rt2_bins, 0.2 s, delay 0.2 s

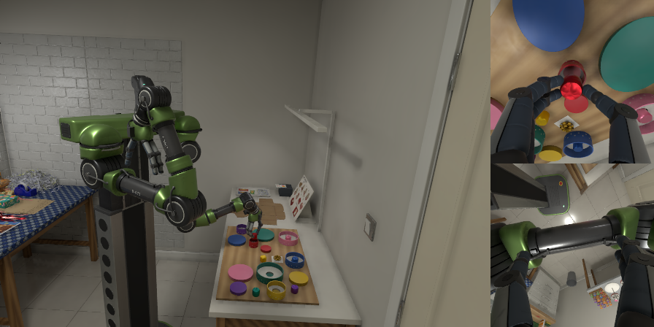R 271 -206 1459, 0 0 -100, 100 0 0, 126, tips 0 -75 146, 12 74 147, -12 74 147. L 315 529 891, 2 -1 -100, 25 97 0, 28, tips 0 23 145, 12 -21 147, -12 -22 147. Base. Camera 1042 -834 1742, -49 83 -27, 85 52 4

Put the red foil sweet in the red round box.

0 128 128 128 128 128 128 0 128 128 128 128 128 128 128 128 128 129 128 128 128 128 128 229 128 128 128 128 128 128 128 128 128 128 128 128
